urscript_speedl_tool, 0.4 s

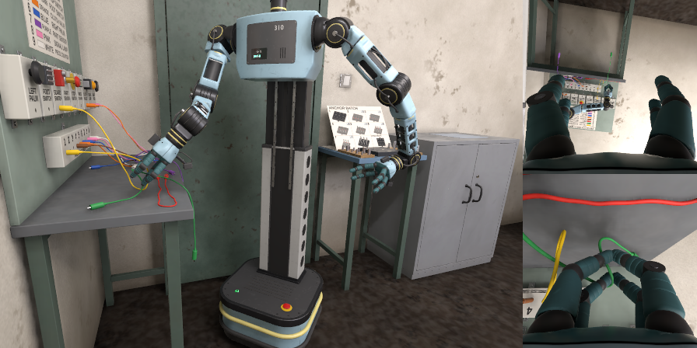R -342 219 829, -65 72 -24, 34 -1 -94, 0, tips 18 -1 130, 19 8 130, -19 9 131, -19 -1 131. L 405 288 1121, -87 39 -29, 36 12 -92, 112, tips 19 66 131, 19 -66 131, -19 -66 131, -19 66 131. Base. Camera 1101, 1 24 97, 100 -2 0

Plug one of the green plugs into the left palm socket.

speedl(in_tool([0.000, 0.000, 0.000, 0.00, 0.00, 0.00]), a=5) # right
rq_move(254) # right
set_thumb([0.000, 0.000, 0.000]) # right
set_index([0.000, 0.000, 0.000]) # right
set_middle([0.000, 0.000, 0.000]) # right
set_ring([0.000, 0.000, 0.000]) # right
speedl(in_tool([0.000, 0.000, 0.000, 0.00, 0.00, 0.00]), a=5) # left
rq_move(0) # left
set_thumb([0.000, 0.000, 0.000]) # left
set_index([0.000, 0.000, 0.000]) # left
set_middle([0.000, 0.000, 0.000]) # left
set_ring([0.000, 0.000, 0.000]) # left
set_base([0.000, 0.000, 0.000])
